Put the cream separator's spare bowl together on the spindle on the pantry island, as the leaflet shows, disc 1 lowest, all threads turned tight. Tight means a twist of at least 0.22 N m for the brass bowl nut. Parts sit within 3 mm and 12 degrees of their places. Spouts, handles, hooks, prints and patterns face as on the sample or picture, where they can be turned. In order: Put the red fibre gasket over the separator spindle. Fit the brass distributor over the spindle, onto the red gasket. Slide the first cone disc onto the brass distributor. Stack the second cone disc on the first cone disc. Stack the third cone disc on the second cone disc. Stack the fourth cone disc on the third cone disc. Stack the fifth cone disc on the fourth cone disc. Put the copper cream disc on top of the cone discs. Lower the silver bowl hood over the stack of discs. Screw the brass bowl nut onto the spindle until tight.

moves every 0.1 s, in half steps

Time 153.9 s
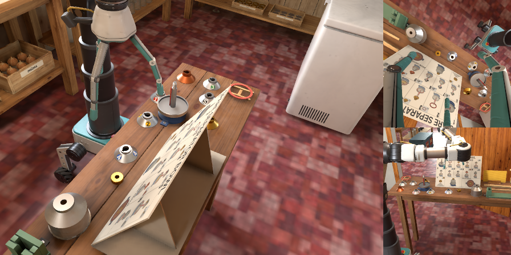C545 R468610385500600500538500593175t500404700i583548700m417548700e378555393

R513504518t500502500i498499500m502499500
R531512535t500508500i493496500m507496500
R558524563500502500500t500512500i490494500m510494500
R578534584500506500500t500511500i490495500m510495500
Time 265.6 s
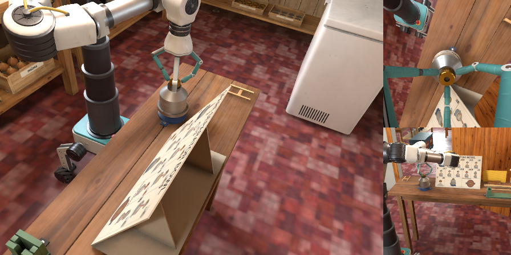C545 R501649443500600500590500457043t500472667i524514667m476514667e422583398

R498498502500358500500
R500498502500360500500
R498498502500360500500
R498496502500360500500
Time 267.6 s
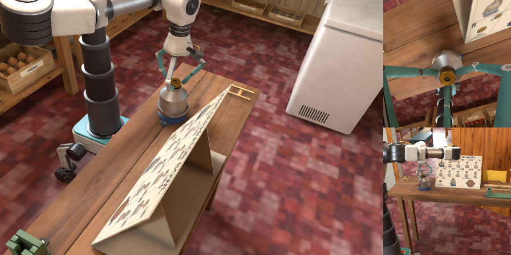C545 R501649443500600500404500471044t500472667i524514667m475514668e423572396

hold
hold
Rt500502501i498499501m503499500
Rt500508501i493496501m508496500
Rt500512500i490494500m511494500
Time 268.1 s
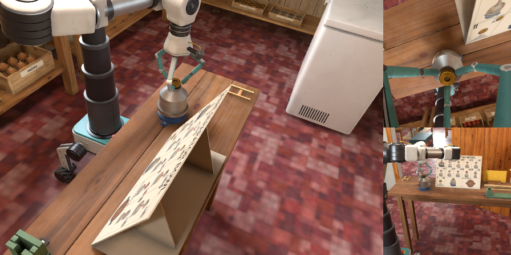C545 R501649443500600500405500469037t500475668i522513668m479512668e423572396

Rt500503499i497498499m503498499
Rt500505495i494496495m506496495
Rt500510493i488493492m512493492
R500496502500506498500t500513492i485492491m515492491
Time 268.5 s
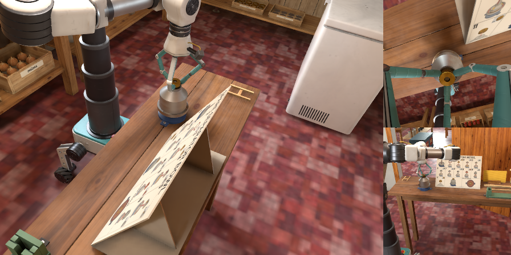C545 R501650443500600500405500469030t500479667i519511667m482510667e423572396

R499494504498546498500
R498494502498590500500t500511494
R498494502500624500500
R498494502500638500500
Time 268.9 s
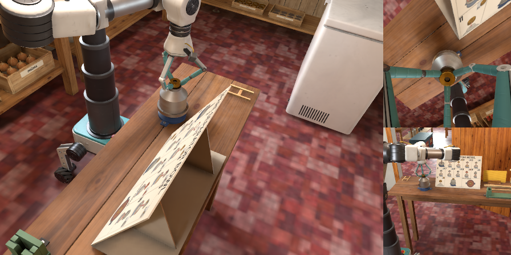C545 R501650443500600500400500499030t500479666i519511667m482511666e423573396

R498494502500642498500
R499494504500642500500e496506501
R499494504500642500500
R499494504500642500500
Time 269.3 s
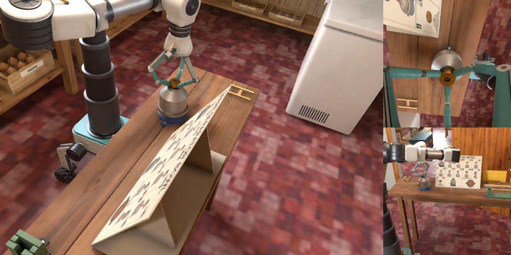C545 R501650443500600500439500579030t500479666i519511667m482511667e423575396

R499494504498644500500
R499494504498644500500
R499494504498644500500
R499494504500642500500e494508501
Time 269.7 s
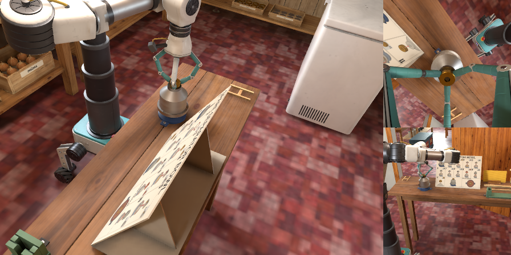C545 R501650443500600500518500598030t500479666i519511667m482511666e423578397

R499494504500642500500
R499494504500642500500
R499494504498642500500
R499494504498642500500
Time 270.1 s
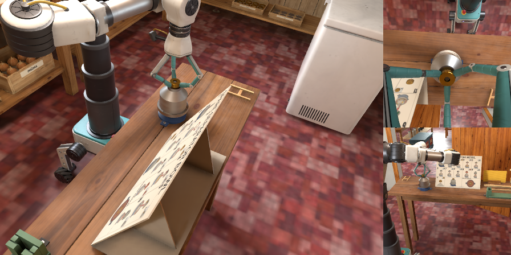C545 R501650443500600500584500554030t500479666i519511667m482511666e422580397

R499494504498644500500
R499494504500644500500e494508501
R499494504500644500500
R501496504500642500500
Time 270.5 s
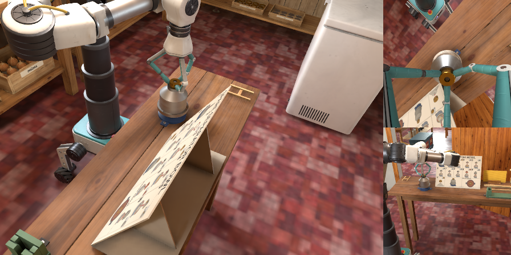C545 R501650443500600500597500474030t500479666i518511667m482511667e422582398

R499496504500642500500
R501494504500642500500
R499494504500644500500
R501494504498644500500t500510495m514491492e496512503
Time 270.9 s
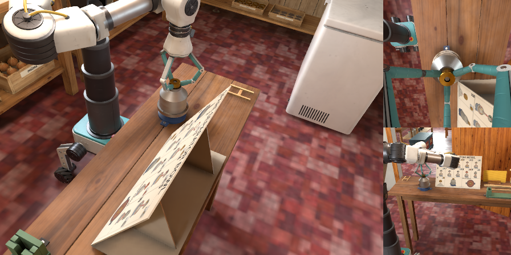C545 R501650443500600500555500417030t500479666i518511667m482511666e421586399

R501496504498642500500
R501494504500634500500
R499494504500596500500
R499494504500554500500
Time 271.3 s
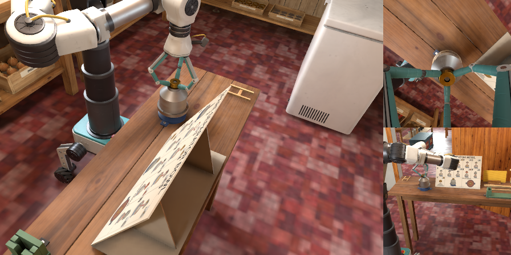C545 R501650443500600500478500402030t500479666i518511667m481511667e422588400

hold
hold
hold
hold
R499494504500496500500t500505498i492496496m508495496
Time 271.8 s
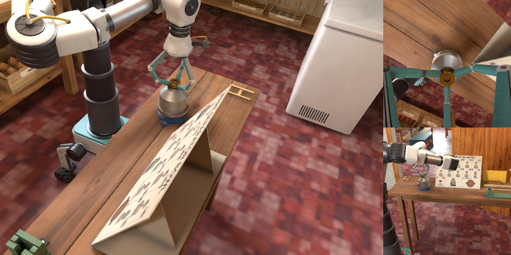C545 R501650443500600500464500407030t500479666i518511667m482511667e422589400

R498494502500494500500t500499500i499500500m501500500
R498494502500488500500i501500500m499500500
R498496502500478500500t500499500i501500500m499501500
R498498502500444500500t500498499i502500499m499501499
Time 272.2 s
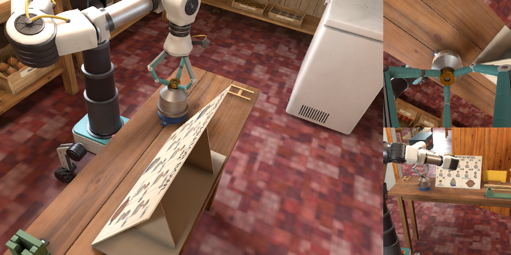C545 R501649443500600500468500405033t500478667i520512667m480511667e422588400

R498498502500408500500t500497499i502501499m498501499
R498498502500380500500t500495500i505502500m496503500
R498498502500370500500t500496501e496476491
R498498502498366500500i502501501
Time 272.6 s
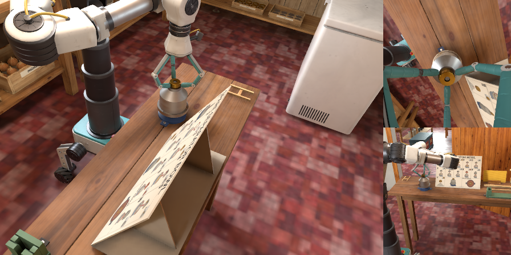C545 R501650443500600500529500404043t500472666i524514667m476514667e422586399

R500498502500364500500t500499501
R499498504500364500500
R498498502500364500500
R498498502500364500500
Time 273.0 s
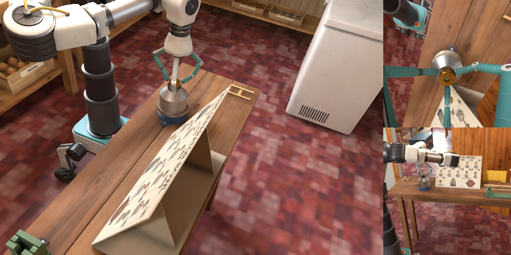C545 R501650443500600500588500453044t500471667i524514668m476515667e422583398

R498496502500364500500
R498498502500366500500e497480492
R498498502500366500500
R500496502500366500500
